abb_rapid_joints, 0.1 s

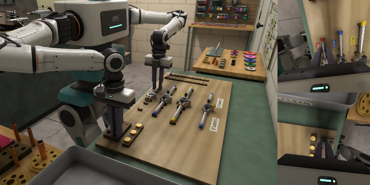R joints 84 77 -97 129 -99 81 -38, 332 -314 46, 0 0 -100, -100 -2 0, 12. L joints 86 34 -100 127 -100 82 4, 317 103 39, 0 0 -100, 100 2 0, 21. Torso joints 360. Base. Camera 656 -789 483, -40 80 -45, 89 45 0
T_ROB_R: MoveAbsJ [84.2,77.2,-96.7,129.3,-98.8,81.3,-38.1], vmax, fine, tool0;
T_ROB_R: g_MoveTo 11.5;
T_ROB_L: MoveAbsJ [86.2,34.4,-100.3,126.8,-99.9,81.9,4.5], vmax, fine, tool0;
T_ROB_L: g_MoveTo 20.9;
Set_torso [360.0];
Set_base [0.0,0.0,0.0];

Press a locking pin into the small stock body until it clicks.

T_ROB_R: MoveAbsJ [84.6,77.3,-96.4,129.6,-98.5,81.8,-37.9], vmax, fine, tool0;
T_ROB_R: g_MoveTo 6.0;
T_ROB_L: MoveAbsJ [87.2,34.5,-100.5,127.0,-99.0,81.8,4.6], vmax, fine, tool0;
Set_torso [362.9];
Set_base [-0.1,0.0,0.0];
